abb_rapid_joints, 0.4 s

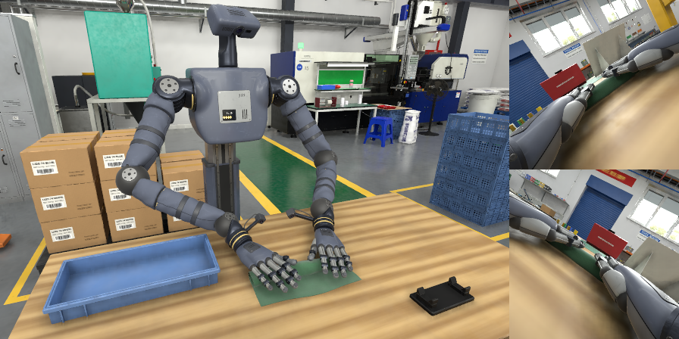R joints 39 30 -81 84 -37 -39 105, 597 -57 781, 50 24 -83, 83 15 54, 28, tips 55 105 72, 27 143 97, 4 154 102, -17 142 101, -40 123 85. L joints 24 27 -51 81 -13 -14 58, 605 70 780, 45 -32 -83, -78 31 -54, 28, tips 57 -105 72, 27 -143 97, 5 -153 102, -18 -143 100, -40 -123 85. Torso joints 732. Base. Camera 1129 -337 1310, -87 36 -33, 38 93 0
T_ROB_R: MoveAbsJ [38.9,29.8,-80.7,84.5,-36.7,-39.0,105.4], vmax, fine, tool0;
T_ROB_R: g_MoveTo 28.1;
T_ROB_R: Set_thumb [55.4,105.1,71.8];
T_ROB_R: Set_index [26.8,142.9,96.8];
T_ROB_R: Set_middle [4.2,153.6,101.7];
T_ROB_R: Set_ring [-17.2,141.9,100.7];
T_ROB_R: Set_little [-40.1,123.1,85.2];
T_ROB_L: MoveAbsJ [23.6,26.6,-51.0,81.1,-12.6,-13.7,58.1], vmax, fine, tool0;
T_ROB_L: g_MoveTo 28.3;
T_ROB_L: Set_thumb [56.9,-104.7,72.2];
T_ROB_L: Set_index [26.9,-142.6,97.4];
T_ROB_L: Set_middle [4.5,-153.4,101.9];
T_ROB_L: Set_ring [-18.4,-143.0,99.5];
T_ROB_L: Set_little [-40.0,-122.8,85.2];
Set_torso [731.8];
Set_base [0.0,0.0,0.0];

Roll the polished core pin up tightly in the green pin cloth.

T_ROB_R: MoveAbsJ [41.9,26.4,-80.2,76.1,-34.7,-33.9,105.4], vmax, fine, tool0;
T_ROB_R: g_MoveTo 29.9;
T_ROB_R: Set_thumb [55.3,103.2,75.8];
T_ROB_R: Set_index [27.4,143.4,97.1];
T_ROB_R: Set_middle [4.1,152.9,102.4];
T_ROB_R: Set_ring [-17.2,144.6,97.5];
T_ROB_R: Set_little [-40.1,124.1,83.2];
T_ROB_L: MoveAbsJ [30.1,24.0,-54.3,72.1,-9.3,-10.9,58.1], vmax, fine, tool0;
T_ROB_L: g_MoveTo 29.8;
T_ROB_L: Set_thumb [55.4,-103.8,75.6];
T_ROB_L: Set_index [26.8,-143.5,97.2];
T_ROB_L: Set_middle [4.4,-153.2,102.2];
T_ROB_L: Set_ring [-17.9,-144.5,97.9];
T_ROB_L: Set_little [-39.7,-122.6,84.6];
Set_base [0.1,0.0,0.0];
